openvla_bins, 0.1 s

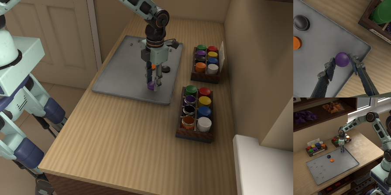R 27 -62 915, -2 73 68, 55 58 -60, 45. Base. Camera 637, 3 -73 -69

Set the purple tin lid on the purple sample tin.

141 129 115 128 128 128 66 128 128 128
